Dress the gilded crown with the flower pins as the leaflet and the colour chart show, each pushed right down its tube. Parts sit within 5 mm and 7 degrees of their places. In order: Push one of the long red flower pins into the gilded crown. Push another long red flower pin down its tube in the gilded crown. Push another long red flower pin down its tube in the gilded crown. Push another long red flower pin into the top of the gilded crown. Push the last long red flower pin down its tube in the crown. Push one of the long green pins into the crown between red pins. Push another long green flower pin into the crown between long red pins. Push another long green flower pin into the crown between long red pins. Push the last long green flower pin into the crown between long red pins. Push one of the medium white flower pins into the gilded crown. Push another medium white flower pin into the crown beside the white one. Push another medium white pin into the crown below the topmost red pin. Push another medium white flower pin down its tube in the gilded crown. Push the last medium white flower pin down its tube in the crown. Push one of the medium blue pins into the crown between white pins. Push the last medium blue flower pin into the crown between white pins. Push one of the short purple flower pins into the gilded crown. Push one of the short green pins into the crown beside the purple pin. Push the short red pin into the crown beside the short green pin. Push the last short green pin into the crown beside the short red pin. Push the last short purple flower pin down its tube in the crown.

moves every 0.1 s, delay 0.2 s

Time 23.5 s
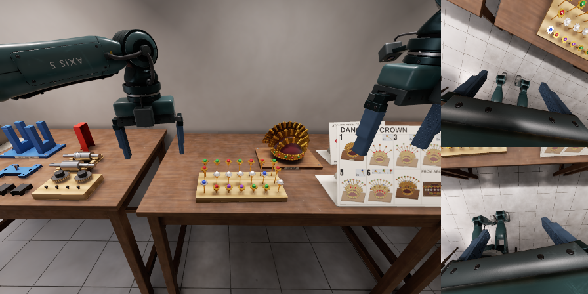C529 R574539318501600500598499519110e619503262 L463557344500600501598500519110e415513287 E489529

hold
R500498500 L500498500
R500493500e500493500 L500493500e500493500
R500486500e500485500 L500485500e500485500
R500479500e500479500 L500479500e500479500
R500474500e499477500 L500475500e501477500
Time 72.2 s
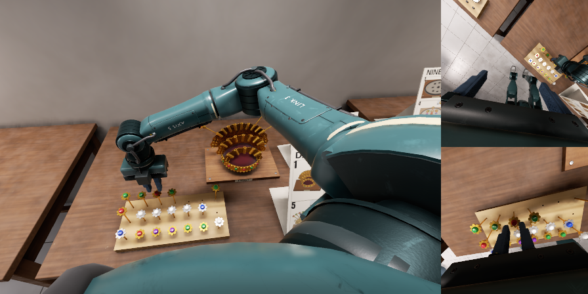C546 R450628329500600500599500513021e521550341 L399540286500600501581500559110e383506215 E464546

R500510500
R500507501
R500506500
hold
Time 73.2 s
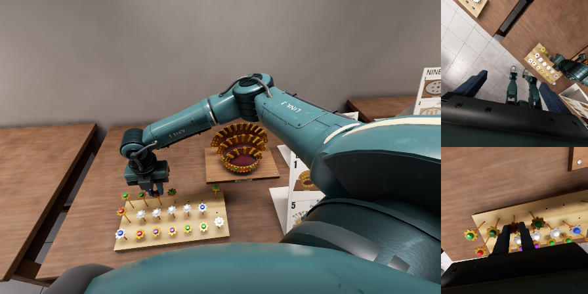C546 R449633329500600501599500514021e520554340 L399540286500600501581500559110e383506215 E464546

hold
hold
R501501499
R501496499
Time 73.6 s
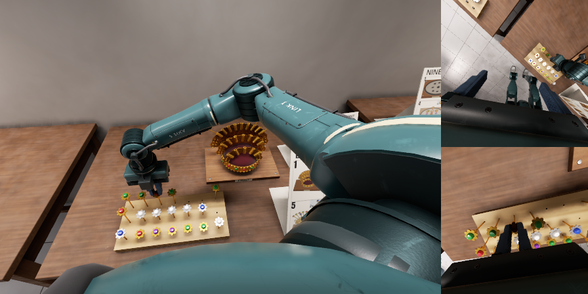C546 R449633329499600501599500514014e520554340 L399540286500600501581500559110e383506215 E464546

R501490500
R501479500
R503470503
R512468514
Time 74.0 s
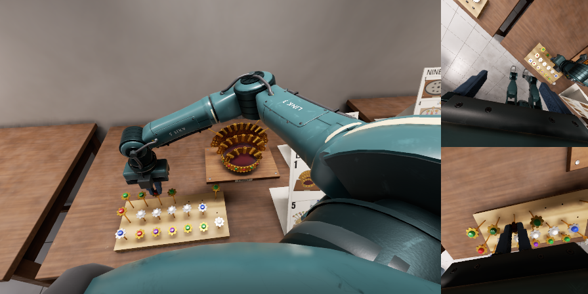C546 R450631329499600501599500514014e521553340 L399540286500600501581500559110e383506215 E464546

R522470527
R529472533
R530473534
R531473533
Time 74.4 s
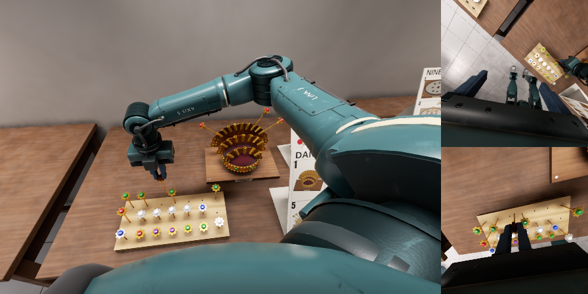C546 R456618337500600501599500514014e528546343 L399540286500600501581500559110e383506215 E464546

R532473531500501500500
R533472529
R535472527e532485499
R537473524e533485497
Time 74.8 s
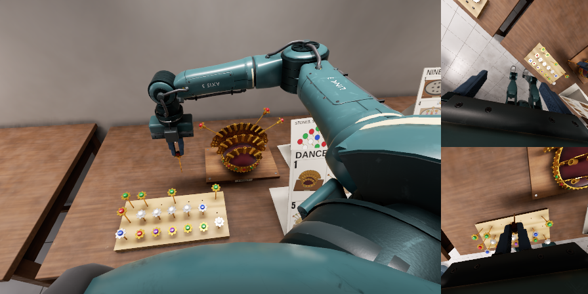C546 R470606350499600500599501513014e543540345 L399540286500600501581500559110e383506215 E464546

R539473523500501500500
R540476523
R540478524
R541481527500501499500
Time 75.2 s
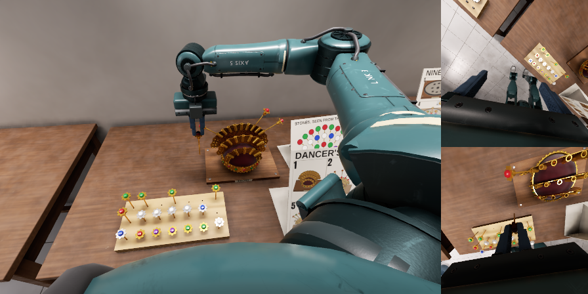C546 R486595361499600500599501512014e558535344 L399541286500600501581500559110e383506215 E464546

R541483529
R540485531
R539487532
R536489531501500500500
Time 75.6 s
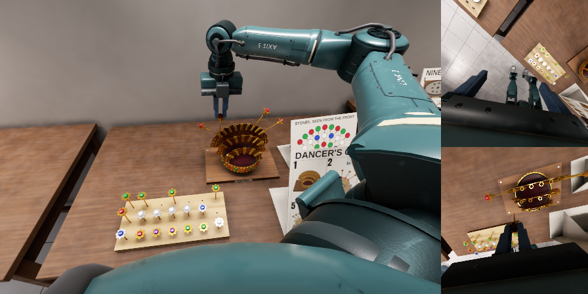C546 R504587372500600500599500511014e571533340 L399541286500600501581500559110e383506215 E464546

R533491528e512496494
R524495522
R516498516
R508500509
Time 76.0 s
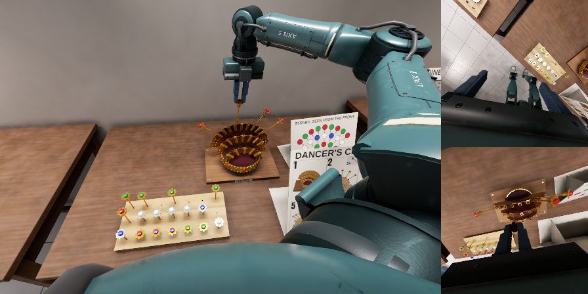C546 R519582384500600500599500511014e577532338 L399541286500600501581500559110e383506215 E464546

R504501504
hold
hold
R500500500
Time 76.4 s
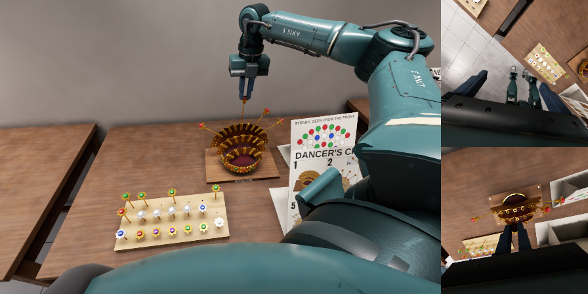C546 R522582388500600500599500511014e578532337 L399541286500600501581500559110e383506215 E464546

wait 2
R500501502500500499500
R500503504500500497500
R500505503
R500506501
R500507500
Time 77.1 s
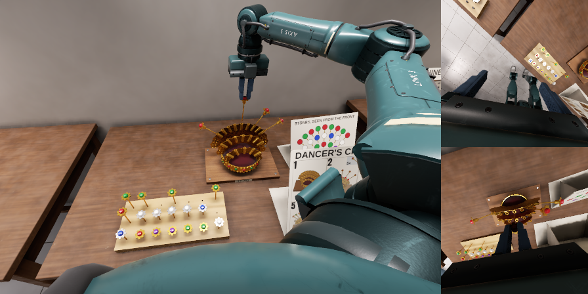C546 R522583389502600500599498511014e577532338 L399541286500600501581500559110e383506215 E464546

R500508500
R500510500
R500511500
R500512500
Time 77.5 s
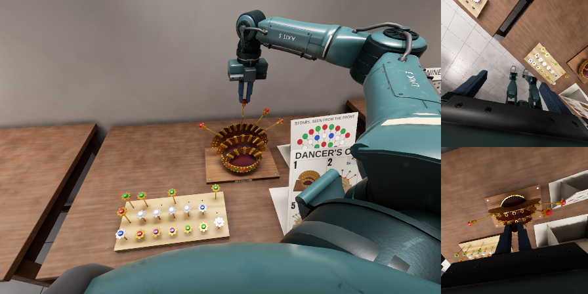C546 R522586389503600500599497511014e576533338 L399541286500600501581500558110e383506215 E464546

R500512500
R500509500
R501506500
hold
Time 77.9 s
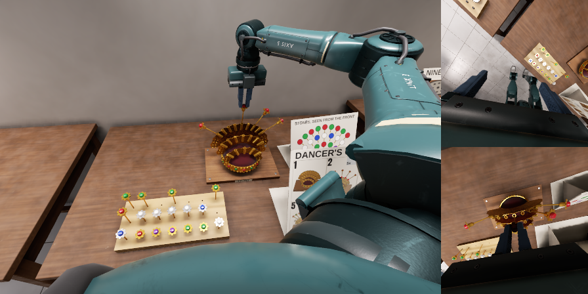C546 R522591389503600500599497511014e576535338 L399541286500600501581500559110e383506215 E464546

hold
hold
R500502500500500500510
R500502500500500500507
hold
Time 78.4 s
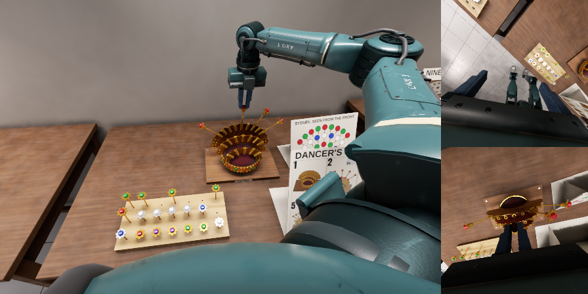C546 R522592389502600500599498511014e577535338 L399541286500600501581500559110e383506215 E464546

hold
R500499500
R500494500
R495489496
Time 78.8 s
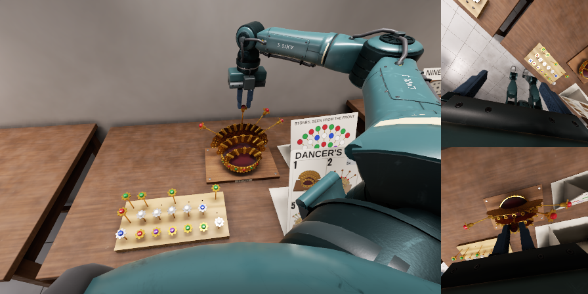C546 R522592389502600500599498511021e577535338 L399541286500600501581500559110e383506215 E464546

R487487489
R476493480
R465500472
R458506466499500500500e484496506
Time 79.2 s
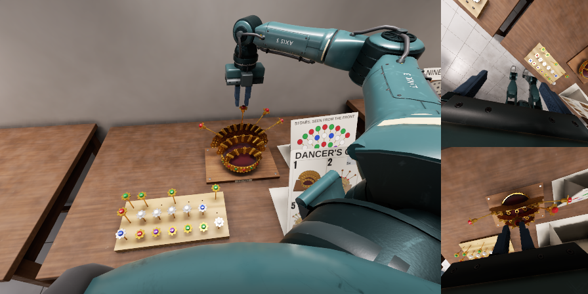C546 R518587386502600500599498511021e576534338 L399541286500600501581500559110e383506215 E464546

R457509464e481498507
R458510465e477502508
R458512465e474503508
R459514466e473501507
